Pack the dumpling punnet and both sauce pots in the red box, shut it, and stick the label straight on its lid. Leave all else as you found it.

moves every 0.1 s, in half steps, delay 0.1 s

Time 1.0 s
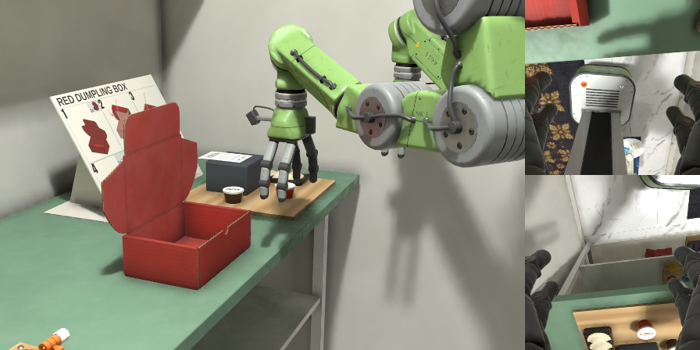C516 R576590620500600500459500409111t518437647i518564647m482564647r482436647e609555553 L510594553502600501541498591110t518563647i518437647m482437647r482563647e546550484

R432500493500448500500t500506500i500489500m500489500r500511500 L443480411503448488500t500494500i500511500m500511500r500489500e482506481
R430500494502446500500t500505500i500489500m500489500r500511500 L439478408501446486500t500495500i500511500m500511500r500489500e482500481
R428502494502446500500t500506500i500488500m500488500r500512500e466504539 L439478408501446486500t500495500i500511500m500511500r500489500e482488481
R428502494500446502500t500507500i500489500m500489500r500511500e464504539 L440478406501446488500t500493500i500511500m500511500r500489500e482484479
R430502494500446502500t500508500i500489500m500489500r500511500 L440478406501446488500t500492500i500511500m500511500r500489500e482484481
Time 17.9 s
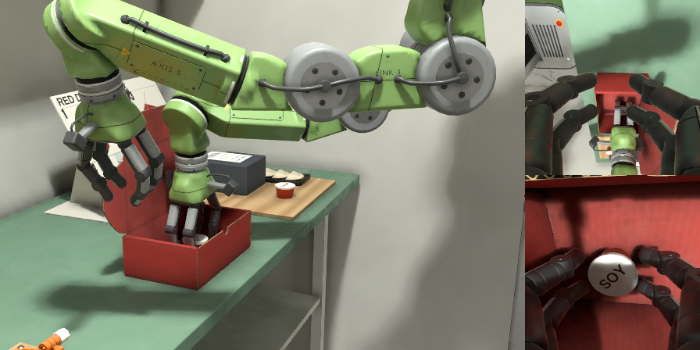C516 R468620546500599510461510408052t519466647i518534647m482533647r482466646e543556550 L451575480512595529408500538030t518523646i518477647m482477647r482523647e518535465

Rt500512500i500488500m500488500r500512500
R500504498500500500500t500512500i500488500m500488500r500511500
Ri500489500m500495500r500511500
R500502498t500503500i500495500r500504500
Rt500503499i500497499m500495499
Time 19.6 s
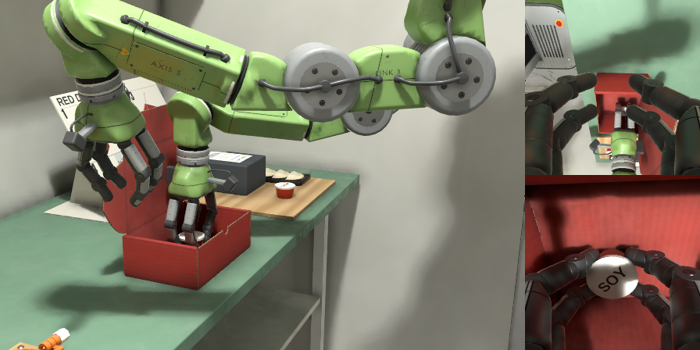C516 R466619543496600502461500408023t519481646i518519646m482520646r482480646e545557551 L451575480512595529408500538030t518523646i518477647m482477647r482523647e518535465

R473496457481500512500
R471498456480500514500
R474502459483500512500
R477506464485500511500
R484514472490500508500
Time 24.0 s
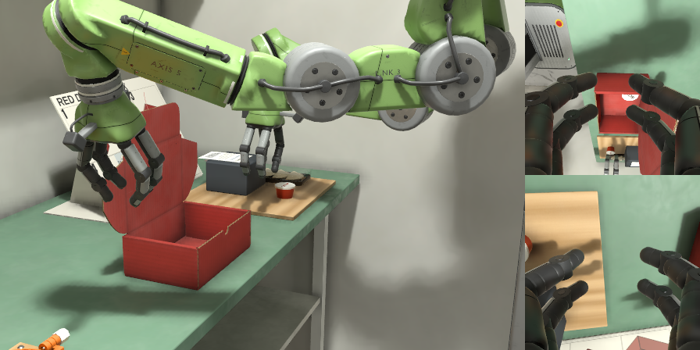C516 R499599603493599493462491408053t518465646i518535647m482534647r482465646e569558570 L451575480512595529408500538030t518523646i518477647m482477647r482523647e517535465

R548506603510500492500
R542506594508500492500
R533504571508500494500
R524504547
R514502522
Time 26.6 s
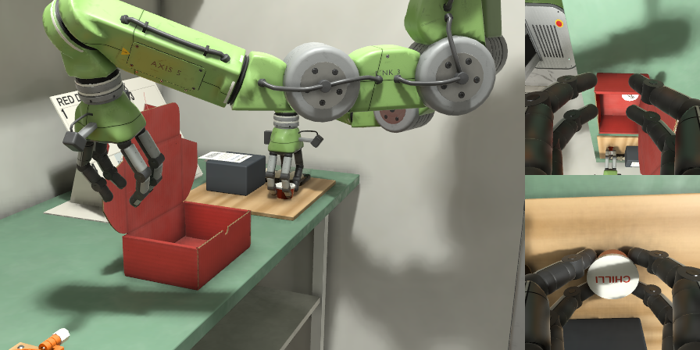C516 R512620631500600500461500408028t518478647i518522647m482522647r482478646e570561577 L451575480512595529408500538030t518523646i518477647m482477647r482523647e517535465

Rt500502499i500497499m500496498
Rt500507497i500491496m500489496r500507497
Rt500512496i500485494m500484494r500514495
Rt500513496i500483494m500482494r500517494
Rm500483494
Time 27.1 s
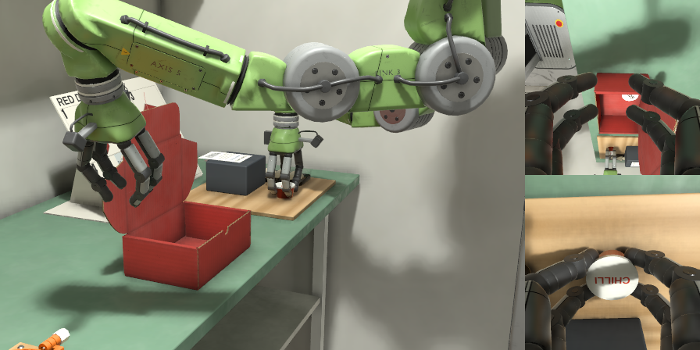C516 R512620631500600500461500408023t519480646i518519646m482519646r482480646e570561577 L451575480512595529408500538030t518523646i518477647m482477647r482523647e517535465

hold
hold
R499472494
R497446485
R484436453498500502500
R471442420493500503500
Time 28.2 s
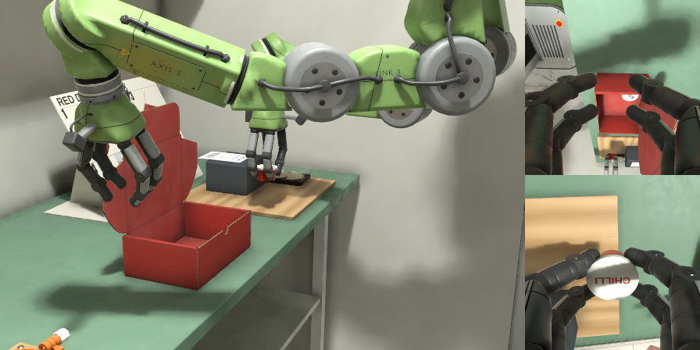C516 R500601602497600493461492408022t519481646i518519646m482519646r482481646e569557570 L451575479512595529408500538030t518523646i518477647m482477647r482523647e517535465

R455478377491500504500
R455484373491500504500
R456490369491500502500
R458496369491498502500
R460500372491498502500e474502480
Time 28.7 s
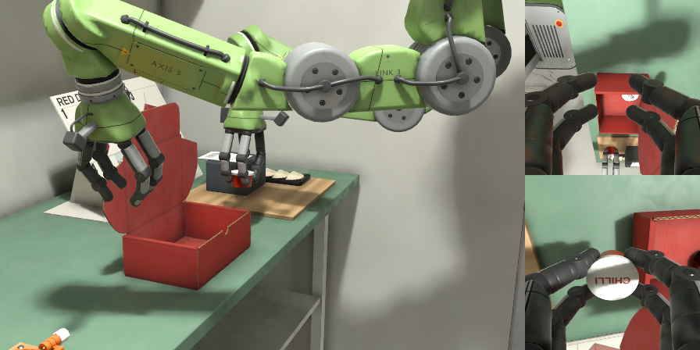C516 R488596570494599487462486409022t519481646i518519646m482519646r482481646e564558564 L451575480512595529408500538030t518523646i518477647m482477647r482523647e517535465

R460500370493500505500
R460500370493500505500
R463502376493500503500
R466502390493500503500
R475502414
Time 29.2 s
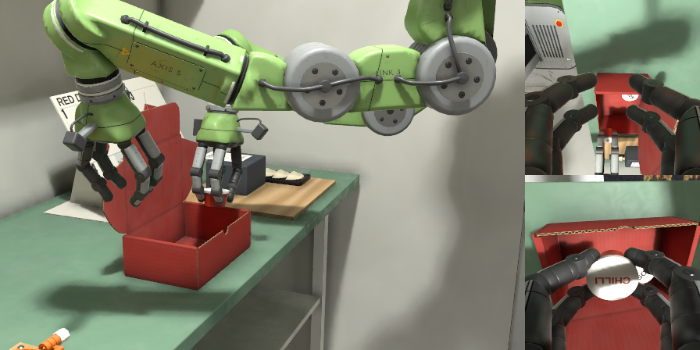C516 R477596538493598482462481409022t519481646i518519646m482519646r482481646e555558555 L451575480512595529408500538030t518523646i518477647m482477647r482523647e518535465

R483500439495500503500
R492500465
hold
hold
R500502498
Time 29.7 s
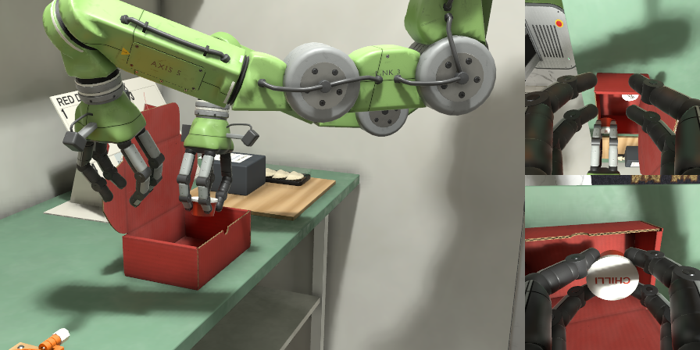C516 R474596527491598480463478410022t519481646i518519646m482519646r482481646e551557551 L451575480512595529408500538030t518523646i518477647m482477647r482523647e518535465

hold
hold
R491518496
R481538496
R481554494
R486560489
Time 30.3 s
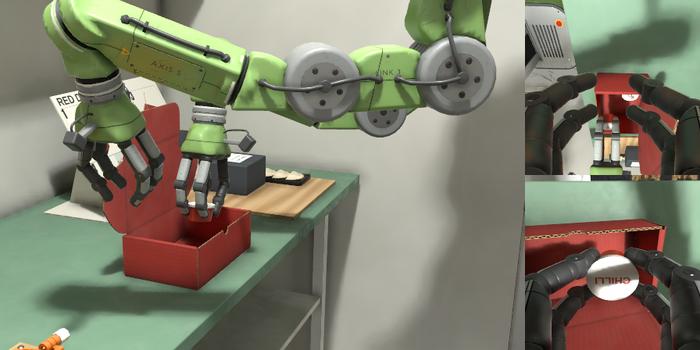C516 R471601527492598480463478410022t519481646i518519646m482519646r482481646e550558551 L451575480512595529408500538030t518523646i518477647m482477647r482523647e517535465

R491564486t499510496i501485495m501484494r501516494
R493562484
R497552487
R498540489
R498534491
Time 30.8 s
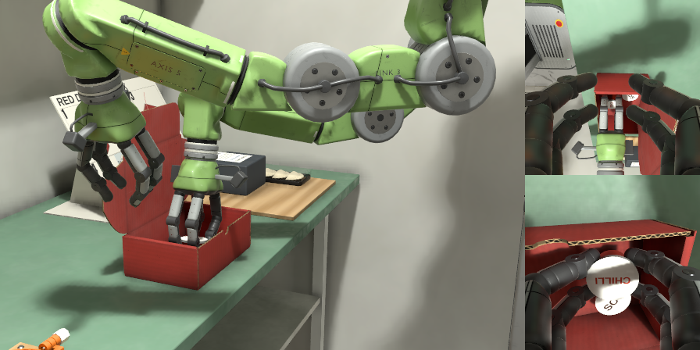C516 R469616524492598480463478410022t519481646i518519646m482519646r482481646e549561550 L451575480512595529408500538030t518523646i518477647m482477647r482523647e518535465

R498530491t499508498i501488496m501487496r501512496
R499518494t500503499i500496499m500496499r500504499
Rt500499500i500501500m500501500r500499500
Rt500499500i500501500m500501500r500499500
Rt500498500i500502500m500501500r500498500
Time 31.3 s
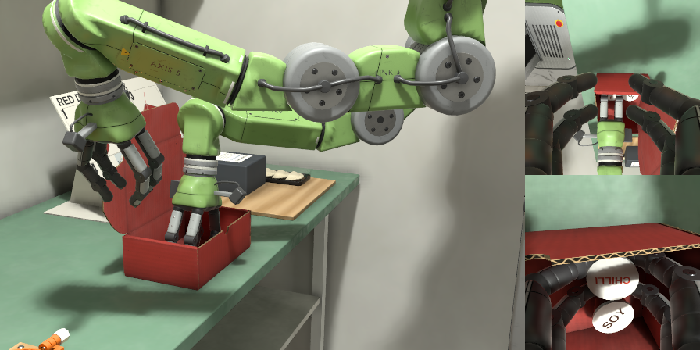C516 R469621523491597479463478410025t519480646i518521646m482521647r482479646e549561550 L451575480512595529408500538030t518523646i518477647m482477647r482523647e518535465

Rt500498500i500502500m500502500r500498500
Rt500494500i500506500m500506500r500494500
Rt500489500i500511500m500512500r500489500
Ri500509500m500509500r500491500
Rt499495500i500505500
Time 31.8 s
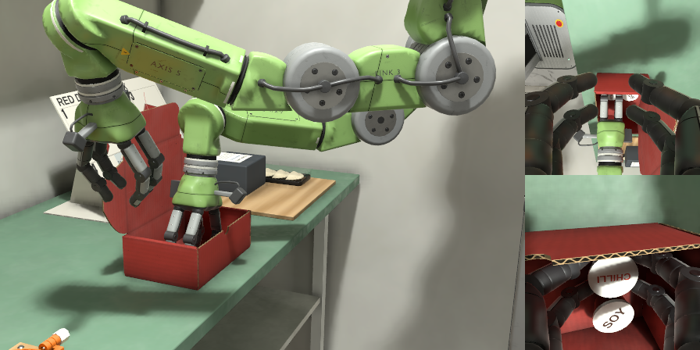C516 R469621523491597479463478410042t519471646i518529647m482529647r482472646e549561550 L451575480512595529408500538030t518523646i518477647m482477647r482523647e518535465

hold
hold
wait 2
R500478500
R502454502
R506436508
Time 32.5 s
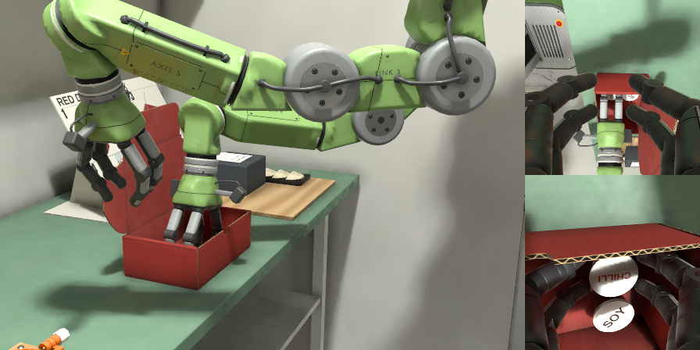C516 R469619523491597479463478410047t518468646i518531647m482532647r482468646e549561550 L451575480512595529408500538030t518523646i518477647m482477647r482523647e518535465

R514430518t500497500i500503500m500503500r500497500
R523424542500500498500t500492500i500509500m500508500r500492500
R532430567503500497500t500486500i500514500m500514500r500487500
R539456591505500495500t500483500i500518500m500517500r500483500
R541484608507500495500t500482500i500519500m500519500r500481500
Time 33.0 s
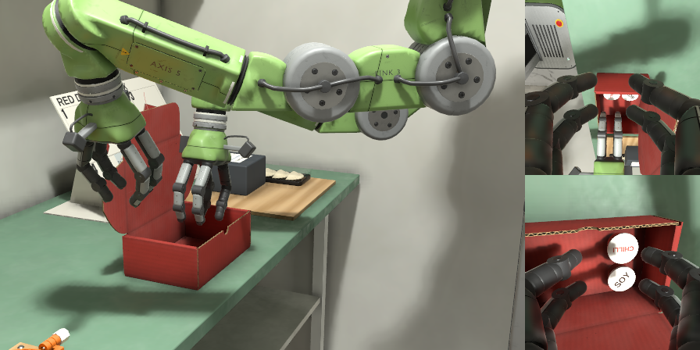C516 R473600533491598480463478410062t518461647i518538647m482538647r482461647e552559553 L451575479512595529408500538030t518523646i518477647m482477647r482523647e517535465

R542500619507500495500t500487500i500514500
R542504619507500495500
R542504619509500496500
R542502619510500494500
R542502619510500494500r500499500
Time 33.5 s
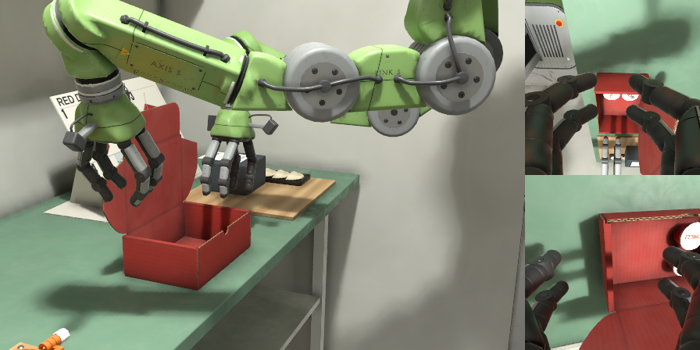C516 R484598563493599485462483409099t518442647i518557647m482557647r482443647e561559562 L451575480512595529408500538030t518523646i518477647m482477647r482523647e517535465

R542504619509500496500
R542506621509500496500
R540506620509500496500
R538504620509498496500
R538504622509500496500
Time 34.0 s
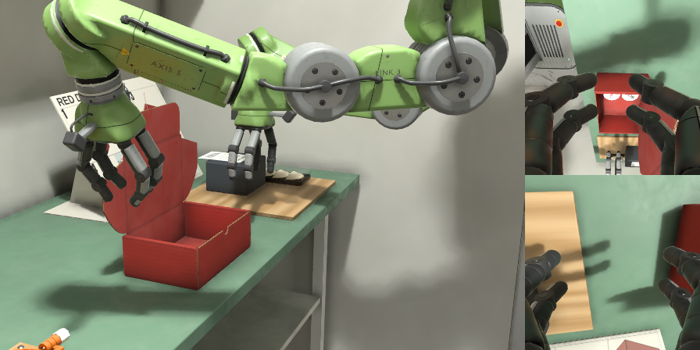C516 R495598595496599491462490408099t518442647i518557647m482557647r482442647e565557569 L451575480512595529408500538030t518523646i518477647m482477647r482523647e517535465

R538506622509500496500
R538506620510500494500
R540506620511500496500
R540504620511500496500
R540504620511500496500
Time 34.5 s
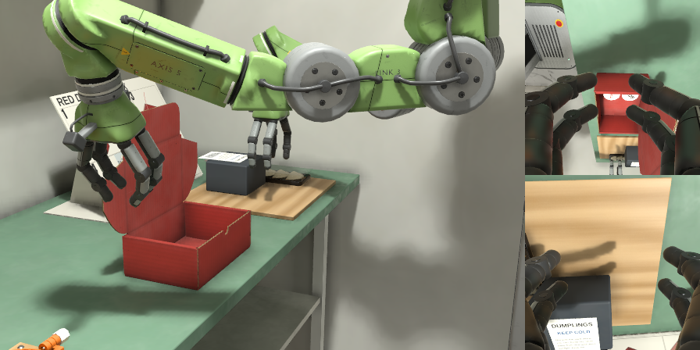C516 R504600627499600497462497408099t518442647i518557647m482557647r482442647e564554580 L451575480512595529408500538030t518523646i518477647m482477647r482523647e517535465

R538504620509500496500e484472568
R536504613509500496500
R532502600509500498500
R528502576
R521502552506500499500
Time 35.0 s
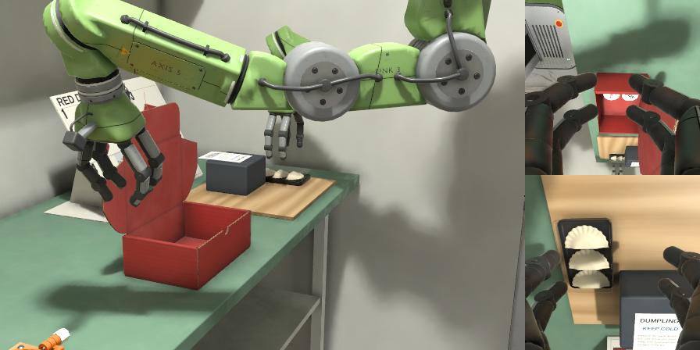C516 R513601658502600504462504408099t518442647i518557647m482557647r482442647e561549594 L451575480512595529408500538030t518523646i518477647m482477647r482523647e517535465

R511500525
hold
R503498497
hold
R503504497
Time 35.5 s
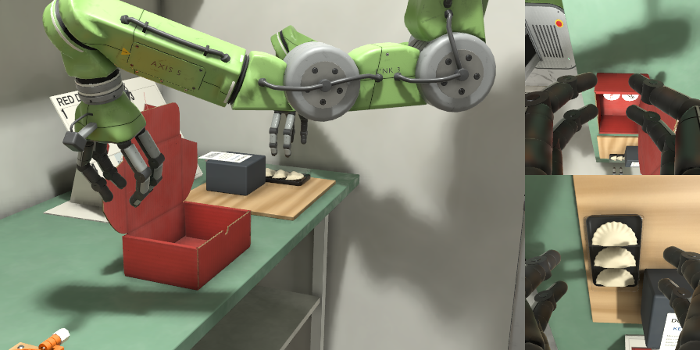C516 R516601665503600506462507408099t518442647i518557647m482557647r482442647e560548598 L451575479512595529408500538030t518523646i518477647m482477647r482523647e517535465

R503526495
R503550495
R503566495
R505568497502502500500
R504556499
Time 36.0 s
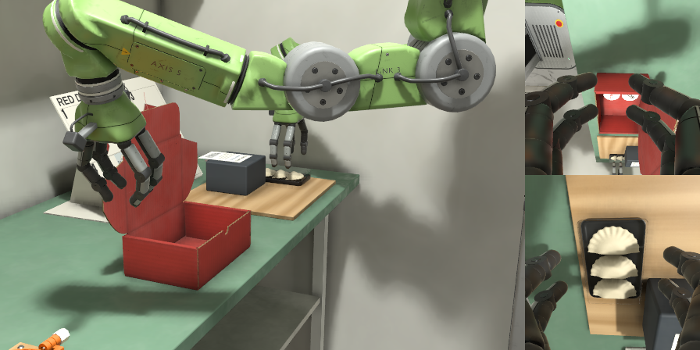C516 R516610665503600506462507408099t518442647i518557647m482557647r482442647e561551597 L451575480512595529408500538030t518523646i518477647m482477647r482523647e517535465

R504542499
R503522497
hold
hold
hold
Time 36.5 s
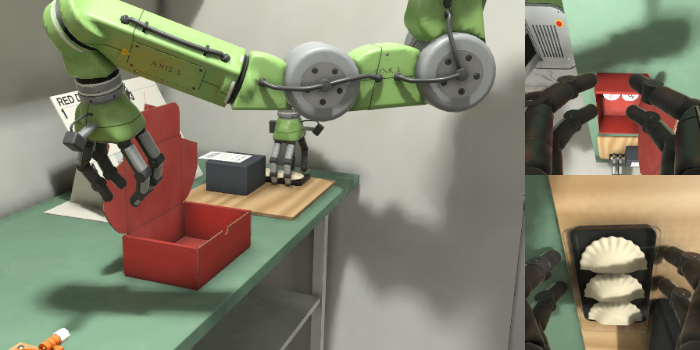C516 R516620666503600506461507408099t518442647i518557647m482557647r482442647e561553597 L451575480512595529408500538030t518523646i518477647m482477647r482523647e518535465

hold
hold
R503498497
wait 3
Rt500506500i500495500m500496500r500505500
Rt500512500i500490500m500490500r500511500
Rt500512500i500489500m500490500r500512500
Ri500489500m500489500r500512500
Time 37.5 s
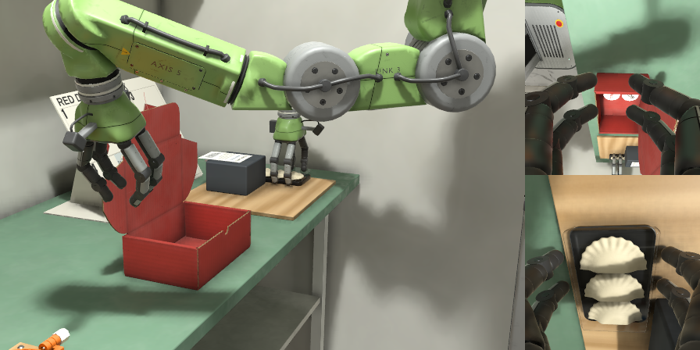C516 R516619666503600507461507408085t518450647i518551647m482551647r482449647e561553597 L451575480512595529408500538030t518523646i518477647m482477647r482523647e517535465

Rt500498500i500489500m500489500r500510500
Ri500494500m500494500r500506500
Rt500505500i500487499m500487499r500514499
Rt500511500i500480498m500480498r500522498
Rr500523498
hold
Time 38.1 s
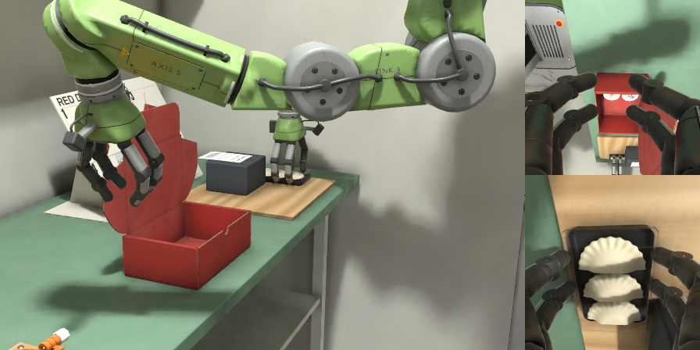C516 R516620666503600507461507408077t518452647i518545647m482546647r482453647e561553597 L451575480512595529408500538030t518523646i518477647m482477647r482523647e517535465

hold
R501472494
R500444492
R498424489
R497418485
R491418467
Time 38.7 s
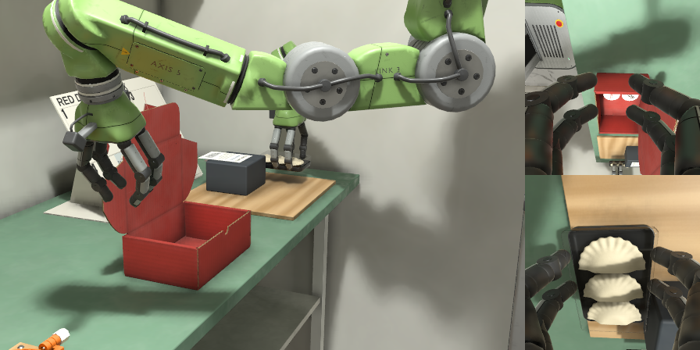C516 R516608665502600507461507408077t518452647i518545647m482546647r482453647e561552596 L451575480512595529408500538030t518523646i518477647m482477647r482523647e517535465

R484432443
R476460410
R466482381i500484498m500488499
R458498361i500485498m500487498
R454510352
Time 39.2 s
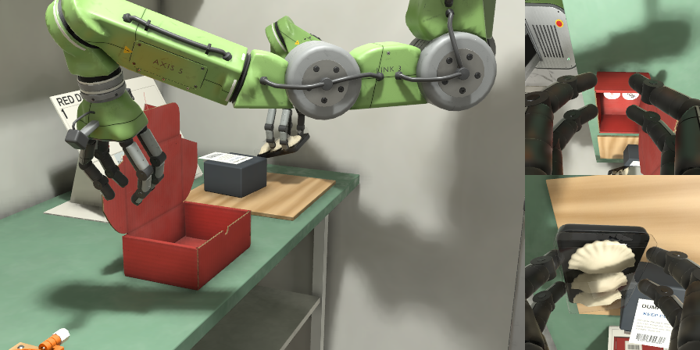C516 R511594645503599511458511410081t519444646i518541647m482531646r482439645e563551584 L452575480512595528408500539030t518523646i518477647m482477647r482523647e517535465

R450518351
R450520353
R452524353t500517501i500489499m500502501r500540502
R450536359482486498500t500508501i500505501m500509502r500536505
R450542369t500507499i500501500m500501500r500545504
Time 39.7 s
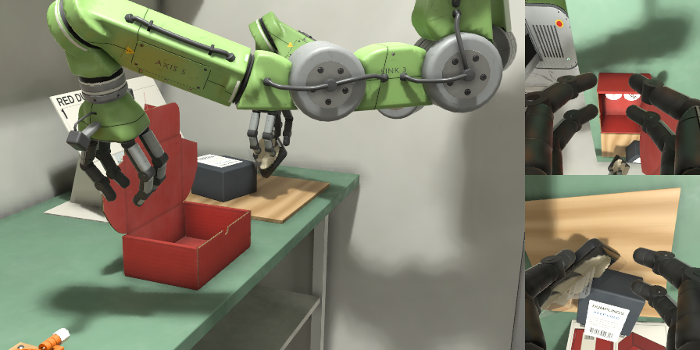C516 R502591613502599515456514411054t518458647i518528646m482528646r482433642e565553572 L452575478512595529408499538030t518523646i518477647m482477647r482523647e517535465

R451530382t500508499i500497499m500497499r500530501
R460510388t500503499i500508500m500507500r500500501
R481500422
R501496461
hold
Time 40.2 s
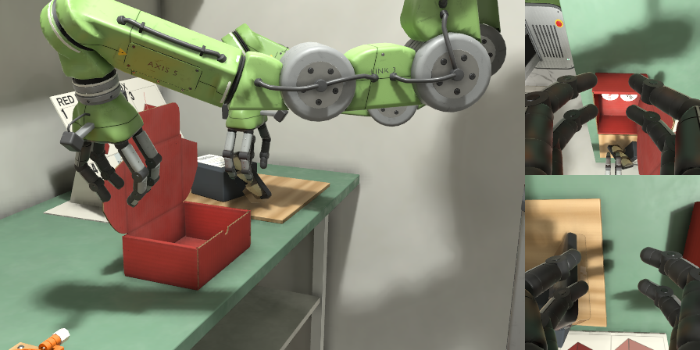C516 R492596589503600508461508408059t518462646i518537646m482537646r482464646e562555565 L450576480512595528408500538030t518523646i518477647m482477647r482523647e517535465

Rr500498500
hold
R498502500500500500500 L498504500
L500502498
hold
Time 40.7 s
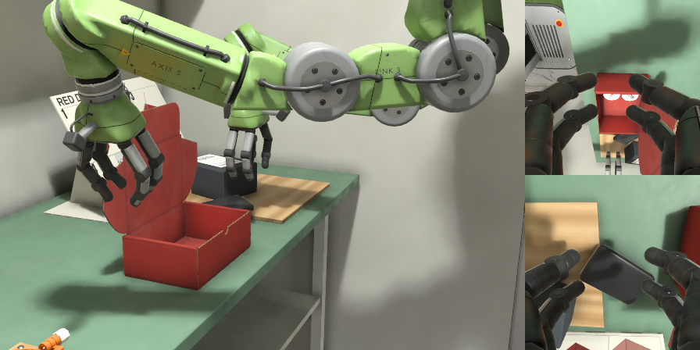C516 R492596588503600507461507408062t518461646i518539646m482539646r482461646e562555565 L451575480512595529408500538030t518523646i518477647m482477647r482523647e518535465

R503500497500496500500t500496500i500504500m500504500r500496500
R496504501500486500500t500490500i500510500m500510500r500490500
R486510507498472502500t500485500i500515500m500515500r500485500
R479516512496460501500t500483500i500517500m500518500r500482500
R474516515496452501500t500487501i500514500m500514500r500486500
